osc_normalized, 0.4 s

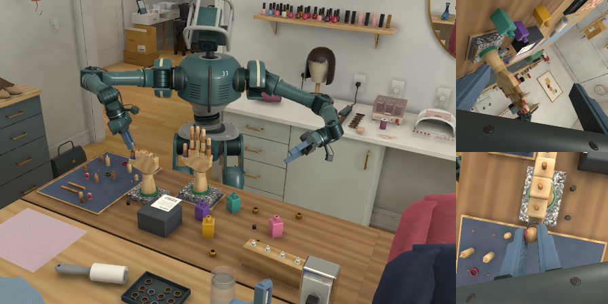R 477 -301 217, 5 35 -94, 99 -12 0, 14. L 545 304 212, 37 -85 -38, 72 0 70, 100. Base. Camera 2016 -13 960, -89 5 -45, 4 100 3

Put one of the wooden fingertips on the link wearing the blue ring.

[0.003, 0.001, -0.071, 0.000, 0.000, 0.000, 0.99, 0.000, 0.000, 0.000, 0.000, 0.000, 0.000, -0.81, 0.000, 0.000, 0.000]
